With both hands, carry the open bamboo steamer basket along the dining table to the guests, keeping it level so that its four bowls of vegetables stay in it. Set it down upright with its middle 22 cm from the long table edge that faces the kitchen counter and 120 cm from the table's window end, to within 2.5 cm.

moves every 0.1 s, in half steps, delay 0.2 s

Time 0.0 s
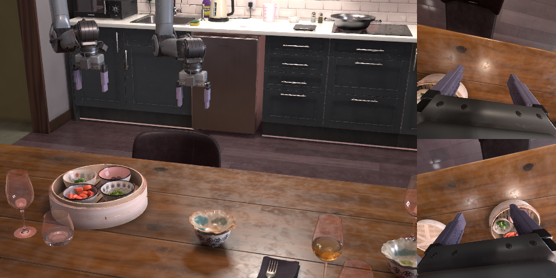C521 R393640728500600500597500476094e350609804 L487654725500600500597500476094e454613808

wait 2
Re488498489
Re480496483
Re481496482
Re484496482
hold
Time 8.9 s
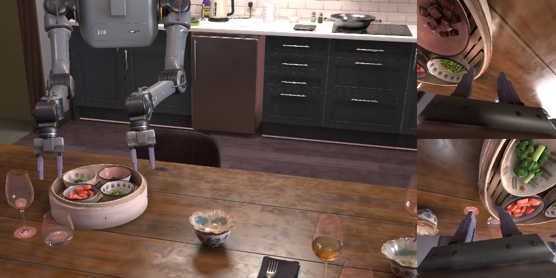C521 R373693644508591458597503525048e356645757 L447693663512591459597498524048e464644772

R500552500 L498550501
R500546500 L501548502
R500536500 L500536500
R499524498 L500524500
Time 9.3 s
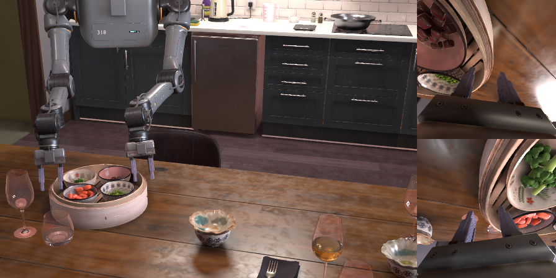C521 R373704644508591459597503525048e356644756 L446704663513591460597497525048e462644772

R500512500
L500504500
hold
R500500500
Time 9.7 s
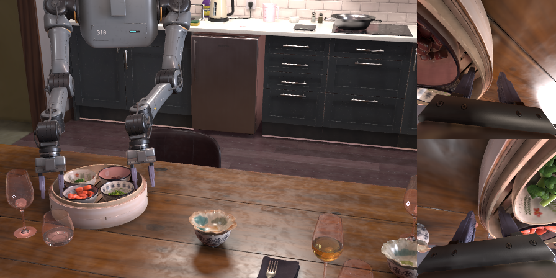C521 R373708644508591458597503525048e356644755 L447708663513591460597497525048e461643771

R500500500500500500460 L500498500500500500460
R500500500500500500460 L500500500500500500460
R500500500500500500460 L500500500500500500460
hold
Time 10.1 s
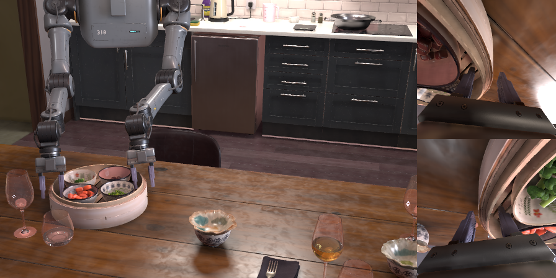C521 R373708644508591458597503525048e356644756 L447708663513591460597497525048e461643771

R500500500500500500460 L500500500500500500460
L500500500500500500468
hold
hold
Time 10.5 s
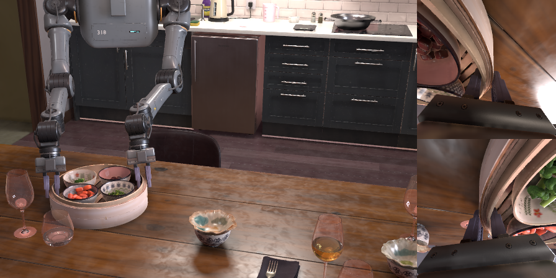C521 R373708644508591458597503525020e356644755 L447708663513591460597497525020e461643771

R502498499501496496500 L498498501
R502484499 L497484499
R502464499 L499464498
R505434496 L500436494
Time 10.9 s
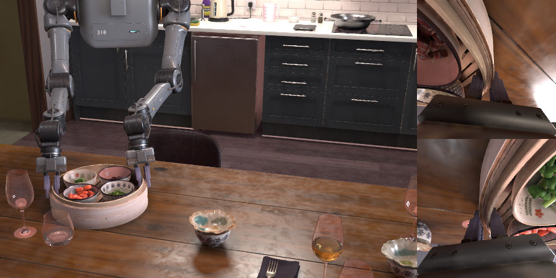C521 R372708644505591458597505523019e356644756 L447708664516591461596495527019e461643771

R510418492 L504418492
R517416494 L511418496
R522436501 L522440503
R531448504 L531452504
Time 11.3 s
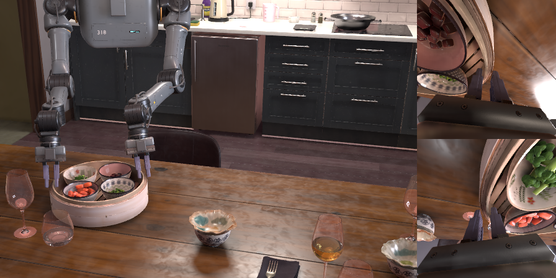C521 R374694643507590458597504525020e357645756 L447693663514591460597496526020e465644772

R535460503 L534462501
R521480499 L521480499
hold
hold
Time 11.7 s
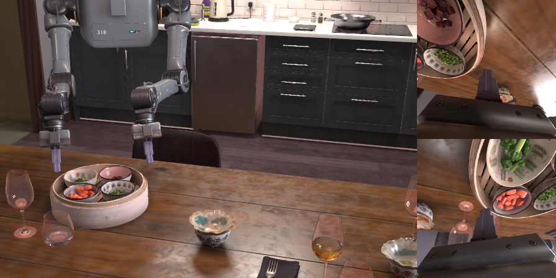C521 R380683644509590458597503525000e358644755 L454683663513591460597497525000e468644772

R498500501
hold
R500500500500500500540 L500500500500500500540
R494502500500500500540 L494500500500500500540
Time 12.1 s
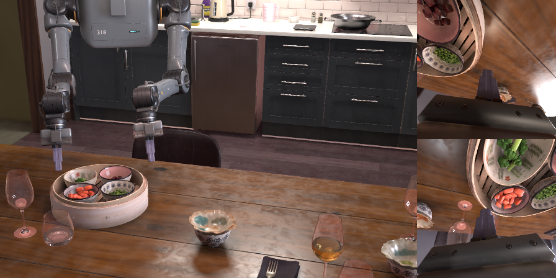C521 R380683644509591458597503525000e358644755 L454683663513591460597497525000e468644772

R485502501500500500540 L487502498500500500540
R479502501500502500540 L482502498500502500540
R479506501500502500530 L480506498500502500540
R481510500 L480510498500500500533
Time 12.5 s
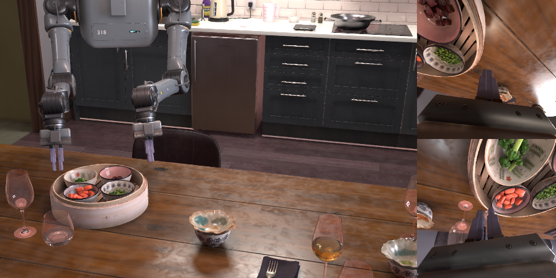C521 R378684644508591458597503525025e358644756 L452684663513591460597497525008e467644772

R483514499 L485512499
R487516500 L489516498
R494520500500502500500 L491522499
R496526501 L496526501500502500500
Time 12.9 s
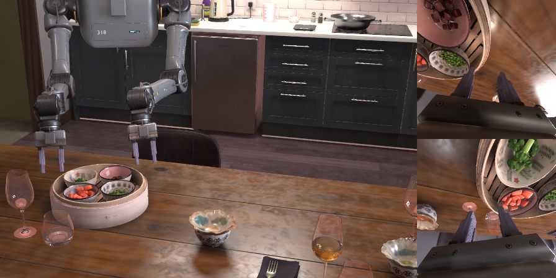C521 R374687644508591458597503525048e357645757 L448687663513591460597497525048e465644771

R498530501 L498530501
R498534501 L498534501
R500538500 L500538500
R500544500 L500544500
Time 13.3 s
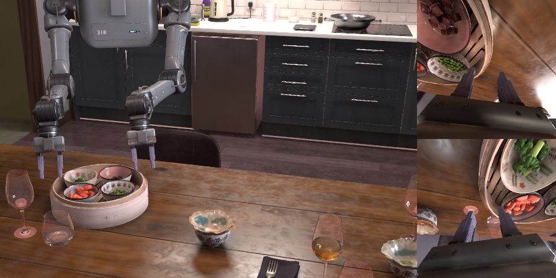C521 R373692644508591458597503524048e356645757 L447692663512591460597497524048e464644772

R500548500 L500548500
R500546500 L500546500
R500544500 L500544500
R500536500 L500536500
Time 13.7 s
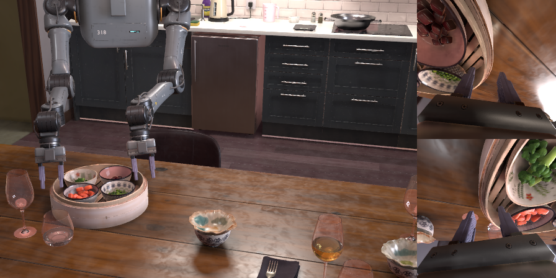C521 R373703644508591458597503524048e356645756 L447703663512591460597497524048e462644772

R500524500 L500524500
R500510500 L500510500
hold
L500500500
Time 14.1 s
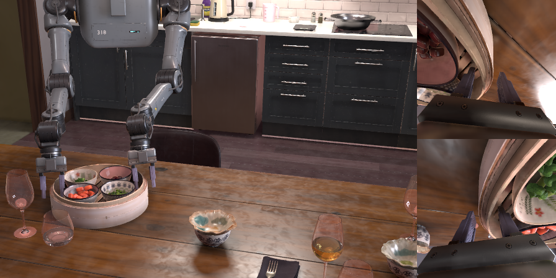C521 R373709644508591458597503524048e356644756 L447709663512591460597497524048e461643771

hold
R500502500500500500460 L500500500498500501460
R500502500500500500460 L500500500498500501460
R500500500500500500460 L501500502500500500460
R500498500500500500460 L500500500
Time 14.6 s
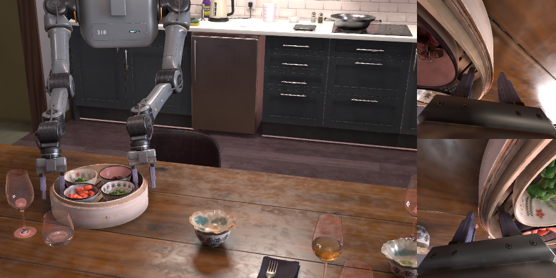C521 R373709644508591458597503524045e356644756 L447709663512591459597498524048e461644772

R500498500500500500469
L500500500500500500462
hold
hold
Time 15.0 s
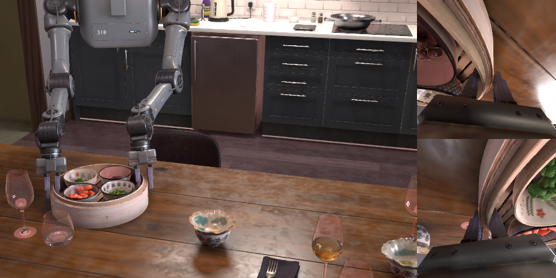C521 R373709644507590458597504523019e356644756 L447709663512591459597498524021e461643771

hold
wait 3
R502490499 L497490499
R502476499 L497476499
R503454497 L499454496
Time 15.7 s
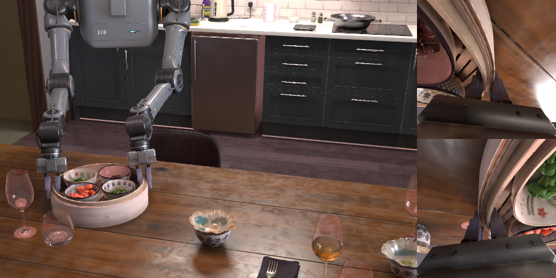C521 R373709644507591458597504524019e356645756 L448709663514591460597495525020e461643771

R504438492 L499438492
R508428493 L503428495
R511430496 L508428497
R518436498 L514436497
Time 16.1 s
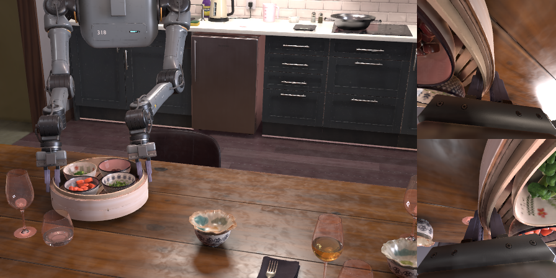C521 R373700645506591458597504524019e356645757 L448699663515591460597495524020e464644772

R525444498 L520444497
R533452497 L527454499
R537462498 L532462500
R535474499 L531474498
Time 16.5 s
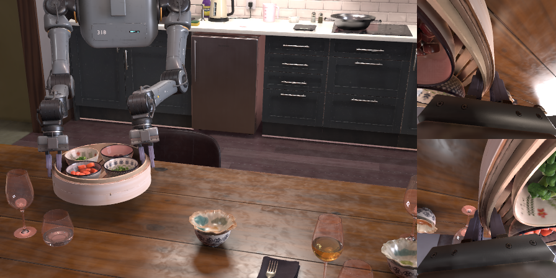C521 R377687645506591458597504524019e357645756 L452687663515591460597495524020e468644772

R527484499 L523484499
R515492499 L510492499
hold
R501496497
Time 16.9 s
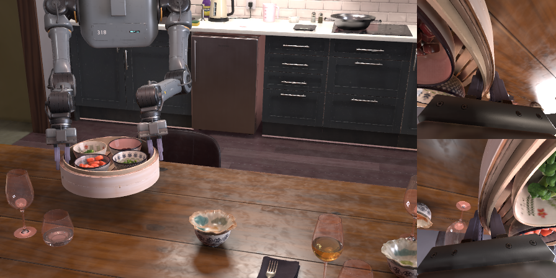C521 R384683645506591458597504524019e359644755 L459683664515591460597495525020e470645773

hold
hold
hold
B500502500
B501507500
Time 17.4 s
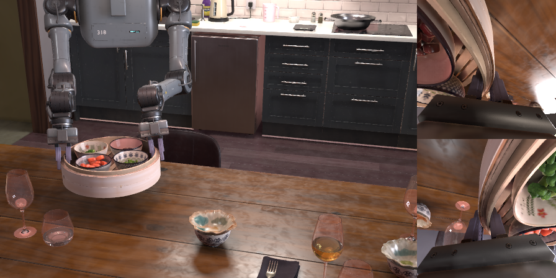C521 R384683645506591458597504524019e359644755 L459683664515591460597495525020e470645773

B502515500
B502524500
B503532500
B504539501
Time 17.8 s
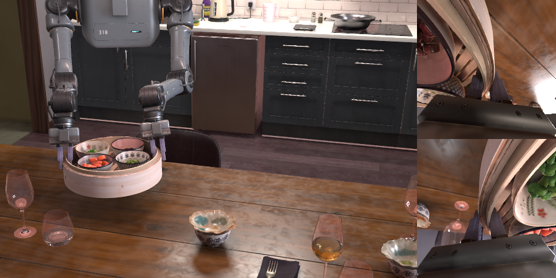C521 R388683645506591458597504524019e365644756 L463683664515591460597495525020e477645773

B505546501
B505552500
B505557500
B506560500
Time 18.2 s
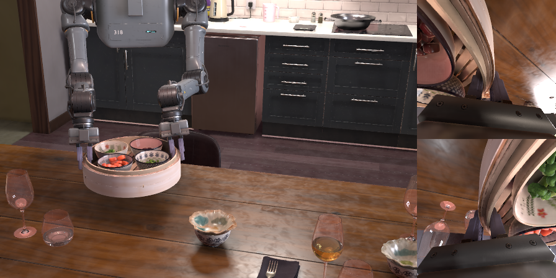C521 R407683646506591458597504524019e385644756 L482683665515591460597495525020e497645774

B507564501
B507567501
B507568500
B507568500
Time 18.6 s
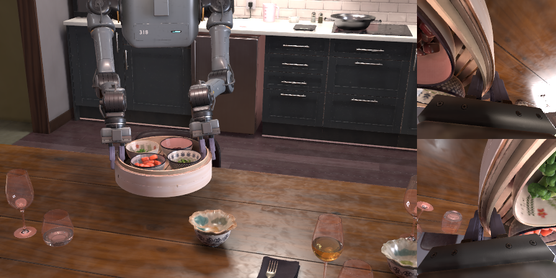C521 R435683647506591458597504524019e414644758 L510683666515591460597495525020e525645775

B507568501
B506567501
B506565500
B506561500
